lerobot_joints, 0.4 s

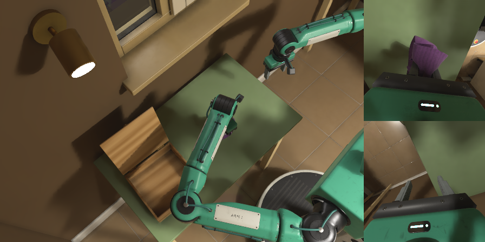R joints 104 47 -94 109 101 -92 82, 542 -207 134, 0 1 -100, 34 94 1, 70. L joints 93 35 -87 106 94 -94 151, 547 117 90, -1 0 -100, -98 19 1, 25. Torso joints 499. Camera 231 566 1422, 32 -25 -91, -73 -68 -7
{"right_j1.pos": 103.7, "right_j2.pos": 46.8, "right_j3.pos": -94.2, "right_j4.pos": 109.5, "right_j5.pos": 101.0, "right_j6.pos": -91.7, "right_j7.pos": 82.4, "right_grip.pos": 63, "left_j1.pos": 92.8, "left_j2.pos": 34.7, "left_j3.pos": -87.3, "left_j4.pos": 106.2, "left_j5.pos": 93.8, "left_j6.pos": -93.6, "left_j7.pos": 150.6, "left_grip.pos": 23, "t1.pos": 499.5}

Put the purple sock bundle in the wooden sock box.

{"right_j1.pos": 103.7, "right_j2.pos": 46.8, "right_j3.pos": -94.2, "right_j4.pos": 109.5, "right_j5.pos": 101.0, "right_j6.pos": -91.7, "right_j7.pos": 82.4, "right_grip.pos": 63, "left_j1.pos": 95.3, "left_j2.pos": 41.1, "left_j3.pos": -84.8, "left_j4.pos": 106.2, "left_j5.pos": 96.6, "left_j6.pos": -97.3, "left_j7.pos": 144.6, "left_grip.pos": 22, "t1.pos": 499.5}
